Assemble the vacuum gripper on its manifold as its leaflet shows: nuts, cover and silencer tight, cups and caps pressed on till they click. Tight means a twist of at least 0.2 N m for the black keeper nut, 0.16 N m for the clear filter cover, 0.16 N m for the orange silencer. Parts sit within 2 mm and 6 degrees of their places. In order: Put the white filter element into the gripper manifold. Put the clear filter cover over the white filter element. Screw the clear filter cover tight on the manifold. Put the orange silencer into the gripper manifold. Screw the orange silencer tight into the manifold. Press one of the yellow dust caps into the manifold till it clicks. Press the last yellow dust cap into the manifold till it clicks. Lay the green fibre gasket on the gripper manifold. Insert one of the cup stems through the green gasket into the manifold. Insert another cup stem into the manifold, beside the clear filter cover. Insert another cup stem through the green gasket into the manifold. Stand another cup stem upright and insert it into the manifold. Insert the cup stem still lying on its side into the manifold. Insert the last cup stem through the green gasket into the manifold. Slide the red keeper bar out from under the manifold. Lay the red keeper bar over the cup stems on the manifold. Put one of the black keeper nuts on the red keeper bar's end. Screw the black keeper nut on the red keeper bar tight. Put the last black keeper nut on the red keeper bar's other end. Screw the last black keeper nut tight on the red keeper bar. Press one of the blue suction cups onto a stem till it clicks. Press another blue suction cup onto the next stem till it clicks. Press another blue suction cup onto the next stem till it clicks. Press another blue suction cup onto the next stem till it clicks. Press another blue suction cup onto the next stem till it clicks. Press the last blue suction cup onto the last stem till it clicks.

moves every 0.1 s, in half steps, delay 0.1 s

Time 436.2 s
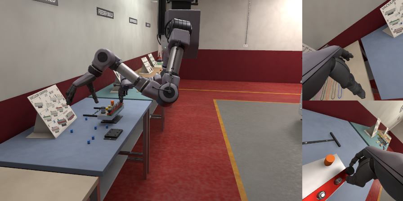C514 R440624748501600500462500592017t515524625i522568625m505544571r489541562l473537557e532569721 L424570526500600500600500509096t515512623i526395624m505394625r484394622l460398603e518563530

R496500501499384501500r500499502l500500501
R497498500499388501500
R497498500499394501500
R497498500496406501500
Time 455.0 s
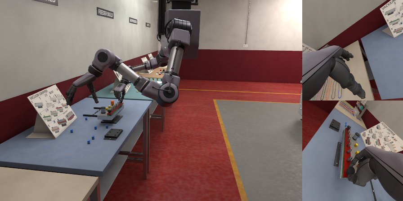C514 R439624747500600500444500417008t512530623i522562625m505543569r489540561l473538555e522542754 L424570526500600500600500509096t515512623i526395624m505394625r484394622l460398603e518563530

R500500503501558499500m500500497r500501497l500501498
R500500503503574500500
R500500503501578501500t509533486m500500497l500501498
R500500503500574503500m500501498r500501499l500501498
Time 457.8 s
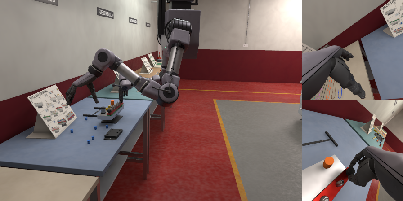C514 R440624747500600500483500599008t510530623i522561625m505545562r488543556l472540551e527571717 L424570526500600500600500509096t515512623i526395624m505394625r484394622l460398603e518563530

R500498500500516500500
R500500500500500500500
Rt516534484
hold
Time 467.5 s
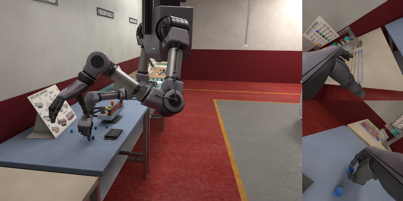C514 R408644603500600500488500401003t514534623i522561625m505543567r489540559l473538554e483577638 L427570468500600500596500529096t515512623i526395624m505394625r484394622l460398603e519563492

R524438607500578500500
R527434618500588500500
R530434621500590500500m500501498r500501498l500501499
R528434617500588500500
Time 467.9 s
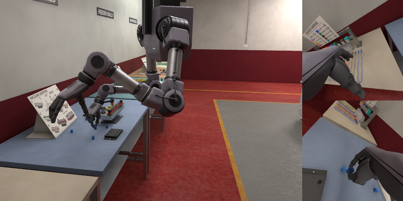C514 R413633622501600500444501417003t514534623i522561625m505543565r488541557l473539552e503576656 L428570469500600500596500529096t515512623i526395624m505394625r484394622l460398603e519563492

R528432620501590501500
R530432621501590501500
R528436617501588501500
R528444617501586501500
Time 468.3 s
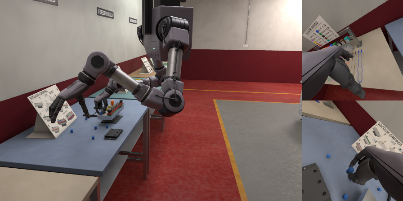C514 R420618649501600500404501474003t514534623i522561625m505544563r488542556l472540551e519568674 L428570468500600500596500529096t515512623i526395624m505394625r484394622l460398603e519563492

R528456617501586501500
R530478618501584501500
R527498615503582500500
R524514604503570500500t504512496i499487495m500501500r500501500
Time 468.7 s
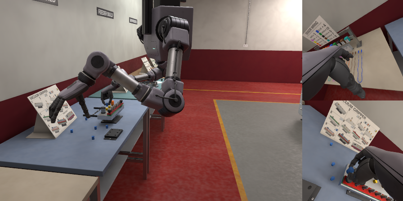C514 R426610672500600499405501532003t514534623i522561625m505544563r488542556l472540551e524554695 L428570469500600500596500529096t515512623i526395624m505394625r484394622l460398603e519563492

R519522584503556500500
R513524551503536500500
R506520527503520500500
hold
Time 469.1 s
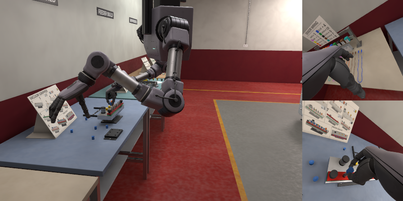C514 R429614686500600500421500562004t515534623i522561625m505545563r488543556l472540551e522547704 L428570469500600500596500529096t515512623i526395624m505394625r484394622l460398603e519563492

hold
hold
hold
R501502501
R503504500
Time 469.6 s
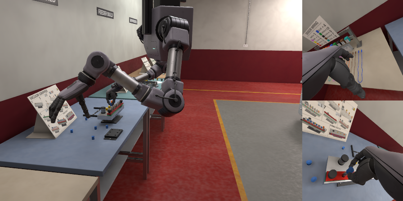C514 R429615687500600500423500564004t515534623i522561625m505545563r488543556l472540551e522548703 L428570468500600500596500529096t515512623i526395624m505394625r484394622l460398603e519563492

R504506499
R501508499
R500510500
R500510500
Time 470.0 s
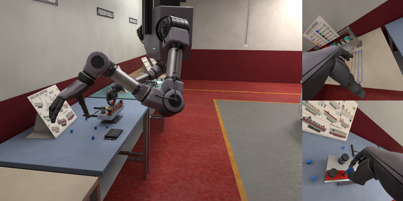C514 R430617687500600501423500564004t515534623i522561625m505545563r488543556l472540551e523549702 L428570468500600500596500529096t515512623i526395624m505394625r484394622l460398603e519563492

R500508500
hold
R500502500
hold
hold
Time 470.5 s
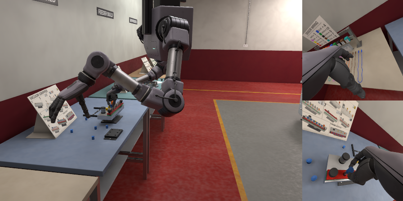C514 R430618687500600500423500564004t515534623i522561625m505545563r488543556l472540551e523550701 L428570469500600500596500529096t515512623i526395624m505394625r484394622l460398603e519563492

R500502500
R500504500
R500506500
R500506500
R500508500
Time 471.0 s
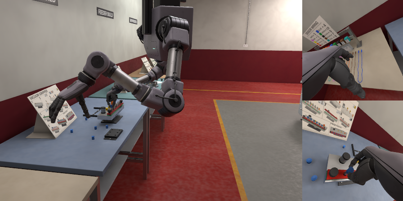C514 R430619687500600501423500564004t515534623i522561624m505545563r488543556l472540551e523550700 L428570469500600500596500529096t515512623i526395624m505394625r484394622l460398603e519563492

R500508500
hold
hold
R501502499
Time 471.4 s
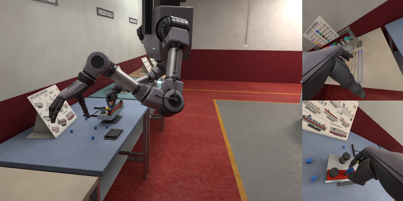C514 R429619687500600501423499564004t514534623i522560624m505545563r488543556l472540551e523551700 L427570469500600500596500529096t515512623i526395624m505394625r484394622l460398603e519563492

R501496499
R503496500
hold
R500498500
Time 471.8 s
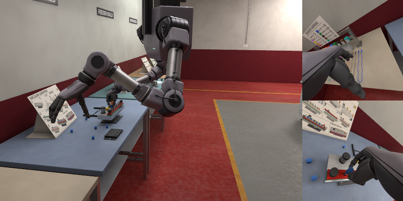C514 R430619687500600501423500564004t515534623i522560624m505545563r488543556l472540551e523550700 L428570468500600500596500529096t515512623i526395624m505394625r484394622l460398603e519564492

hold
hold
R500498500500498500500t502510498i499490497
R500498500500494500500t501503499i500497499
R500500500500494500500t500499500i500501500
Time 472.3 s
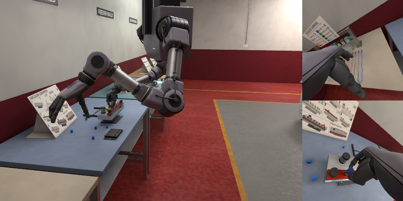C514 R430619687500600501423500564004t515534623i522560624m505545563r488543556l472540551e523550700 L428570468500600500596500529096t515512623i526395624m505394625r484394622l460398603e519563492

R500500500500494500500
R500500500499494499500t500499500i500501500
R500498500499494499500
R500492500500494500500t500499500
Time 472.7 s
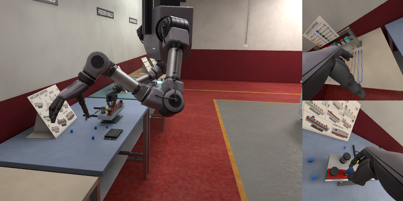C514 R430619687500600500420500560007t514532624i522562625m505545563r488543556l472540551e523548702 L428570468500600500596500529096t515512623i526395624m505394625r484394622l460398603e519563492

R500484500
R497470497500490500500t500498500i500502500
R495460489499480501500t500498500
R491466470500466500500t500496500i500503500m500499503r500499503l500499502
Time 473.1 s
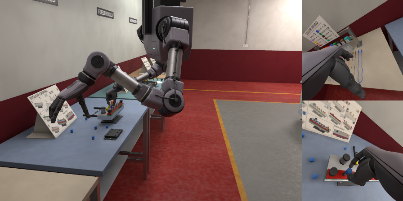C514 R430615687500600500417500556008t514531624i522563625m505545563r488543556l472540551e522544707 L428570468500600500596500529096t515512623i526395624m505394625r484394622l460398603e519563492

R486484447500456500500t500496500i500503500m500500506r500499505l500499504
R479510420499448499500i500503501m500500506r500499505l500499504
R476532402499442499500t501498501m500500506r500499506l500499505
R470544390499438501500t501498501m500499505r500499505l500499504
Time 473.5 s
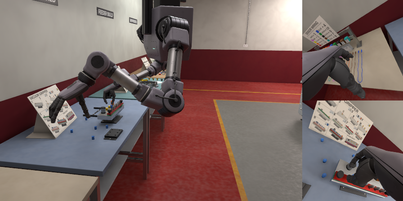C514 R427612677501600500405500530014t514527624i522567625m505545568r488542560l473539555e522545706 L428570469500600500596500529096t515512623i526395624m505394625r484394622l460398603e519563492

R467548385499436501500m500499504r500499504l500499503
R469548386499438501500m500499503r500499502
R469550386500438500500r500499501l500500501
R470550388500438500500
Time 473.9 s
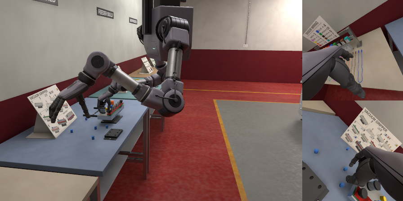C514 R421620657500600500400500492016t515525625i522568626m505544573r489541565l473538559e523565678 L428570469500600500596500530096t515512623i526395624m505394625r484394622l460398603e519564492

R470550388499438499500
R470550388499438499500
R471550395499442499500
R478546413500450500500
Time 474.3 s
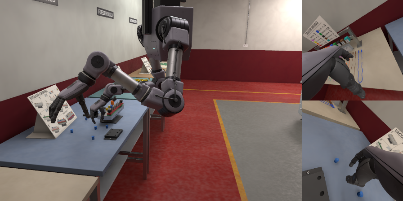C514 R415630633500600500413500450016t515524625i522568626m505543574r489540566l473538559e512574657 L428570468500600500596500530096t515512623i526395624m505394625r484394622l460398603e519564492

R483542433499462499500
R491530462499478499500
R496522482499488499500
hold
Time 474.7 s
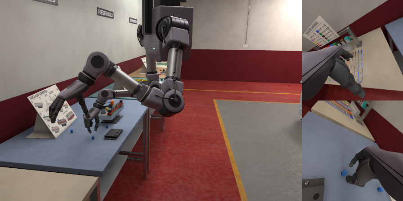C514 R410640616500600500435500424016t515524625i522568626m505543574r489540566l473538559e502577647 L427570468500600500596500530096t515512623i526395624m505394625r484394622l460398603e519564492

hold
R500500500
hold
R500502500
R500508500
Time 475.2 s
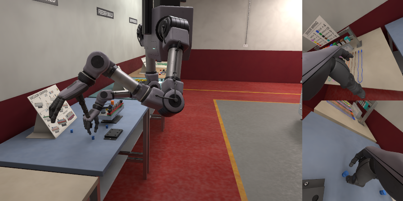C514 R410641615501600500436500423016t515524625i522568626m505543574r489540566l473538559e501577647 L428570468500600500596500529096t515512623i526395624m505394625r484394622l460398603e519563492

R500516500
R500528500
R500536500t500503500i500498500
R500532500t500506500i500494500
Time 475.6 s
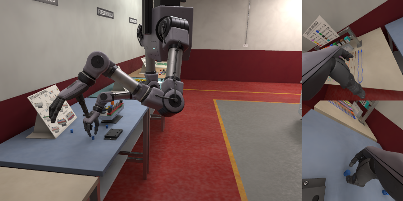C514 R410645615501600500436500423016t515525625i522568626m505543574r489540566l473538559e501577646 L428570468500600500596500529096t515512623i526395624m505394625r484394622l460398603e519563492

R500522500t500509500i499491500
Rt500505500i500494500
Rt500505500i500494500
R500500500t500503499i499496499
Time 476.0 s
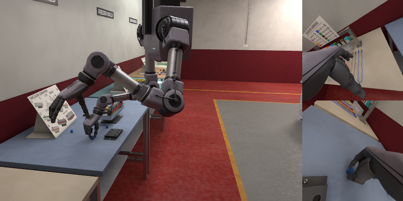C514 R410649615501600500436500423006t515531625i522561626m505543574r489540566l473538559e499577646 L428570468500600500596500529096t515512623i526395624m505394625r484394622l460398603e519563492

Rt501509497i499490496m500500498r500500498l500500499
Rt502515495i499485494m500500497r500500497l500500497
Rt502516495i499485494m500500497
Rt503517495i499485494m500500497r500500497
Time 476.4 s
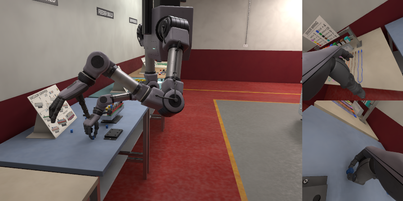C514 R410649615501600500436500423004t514532624i521559625m505543572r489540564l473538557e499577646 L428570469500600500596500529096t515512623i526395624m505394625r484394622l460398603e519563492

R501492504500502500500t503516495m500500497r500500497l500500498
R503482511500508500500m500500497l500500498
R508468531500522500500m500500497r500500497l500500498
R513452554501536501500i499484494m500500497l500501498
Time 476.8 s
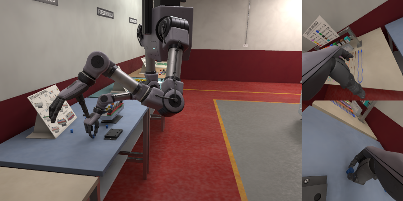C514 R410647617501600500433500426003t513533624i521559625m505543568r489540560l473538555e501577647 L427570468500600500596500529096t515512623i526395624m505394625r484394622l460398603e519563492

R521440580500552500500
R526432597500566500500m500500497r500501498l500501498
R529428605500572500500
R528426611501576501500
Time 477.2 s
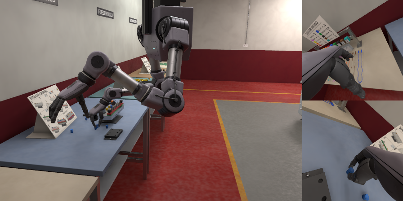C514 R415634634500600500410500457003t513533624i521559626m505543565r488541558l473539553e513574656 L427570469500600500596500529096t515512623i526395624m505394625r484394622l460398603e519563492

R527426610501576501500t505516495m500501498r500501499l500501498
R527426610501578501500
R528426611500578500500
R527430610501576499500r500502499
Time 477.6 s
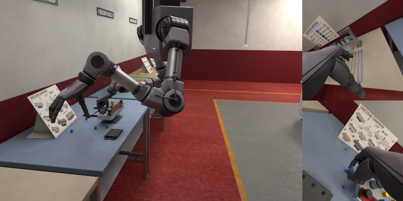C514 R421619656500600499400500510004t514533624i521559626m505544563r488542556l472540551e524567671 L428570469500600500596500529096t515512623i526395624m505394625r484394622l460398603e519563492

R528440611503576500500
R528456611503574500500
R530486610501572499500
R526510608501568499500
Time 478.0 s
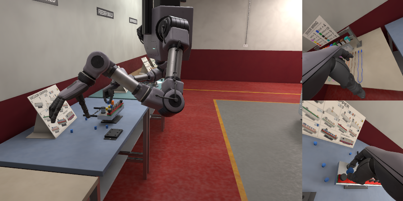C514 R427608678499600499419500558004t514533624i521559626m505544563r488543556l472540551e524555694 L428570468500600500596500529096t515512623i526395624m505394625r484394622l460398603e519563492

R523528594501560499500
R518534574503546497500
R512532547503530497500
R506524524501516499500
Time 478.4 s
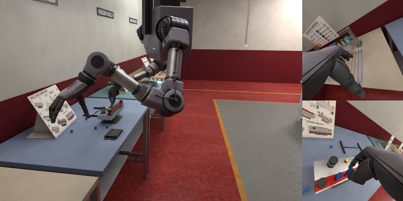C514 R431613695500600499446500584004t514533624i521559626m505544563r488543556l472540551e518545708 L428570468500600500596500529096t515512623i526395624m505394625r484394622l460398603e519563492

R503512509
hold
hold
hold
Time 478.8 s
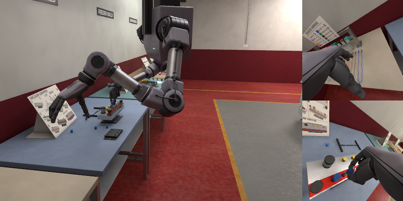C514 R432615697500600500450500587004t514533624i521559626m505544563r488543556l472540551e517546708 L428570469500600500596500529096t515512623i526395624m505394625r484394622l460398603e519563492

R500504500
R499506499
R499508499
R500510500
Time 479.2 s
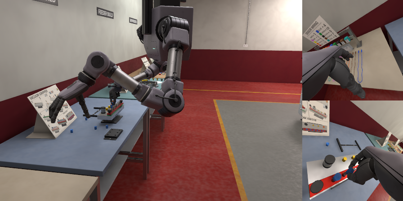C514 R431616697500600500450500587004t514533624i521559626m505544563r488543556l472540551e518546707 L428570469500600500596500529096t515512623i526395624m505394625r484394622l460398603e519563492

R500512500
R500512500
R500512500
R499510501
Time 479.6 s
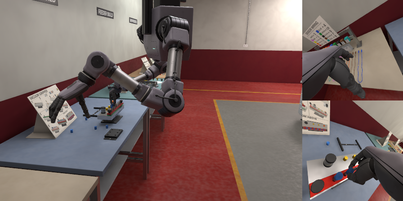C514 R431618697500600500450500587004t514533624i521559626m505544563r488543556l472540551e518549704 L428570468500600500596500529096t515512623i526395624m505394625r484394622l460398603e519563492

R500508500
hold
R503508500
hold
R503506500
R503500500
